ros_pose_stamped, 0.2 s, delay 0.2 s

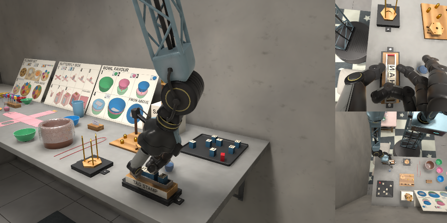R 488 -262 68, -2 51 -86, 99 15 7, 29, tips 0 -27 176, 30 91 178, 0 25 178, -30 -25 119. Base. Camera 88 -767 423, 67 69 -29, 71 -70 -1
pose: {position: {x: 0.4882, y: -0.2624, z: 0.0679}, orientation: {x: -0.624, y: -0.736, z: -0.195, w: 0.175}}
gripper: {position: 0.0289}
thumb: {thumb_x: 0.0000, thumb_y: -0.0274, thumb_z: 0.1757}
index: {index_x: 0.0303, index_y: 0.0906, index_z: 0.1783}
middle: {middle_x: 0.0000, middle_y: 0.0248, middle_z: 0.1782}
ring: {ring_x: -0.0303, ring_y: -0.0253, ring_z: 0.1189}
base: {forward: 0.0000, left: 0.0000, turn_left: 0.000}

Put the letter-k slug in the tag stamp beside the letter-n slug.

pose: {position: {x: 0.4903, y: -0.2620, z: 0.0795}, orientation: {x: -0.624, y: -0.736, z: -0.195, w: 0.175}}
gripper: {position: 0.0276}
thumb: {thumb_x: 0.0000, thumb_y: -0.0275, thumb_z: 0.1757}
middle: {middle_x: 0.0000, middle_y: 0.0242, middle_z: 0.1780}
ring: {ring_x: -0.0303, ring_y: -0.0249, ring_z: 0.1187}
base: {forward: -0.0001, left: 0.0000, turn_left: 0.000}
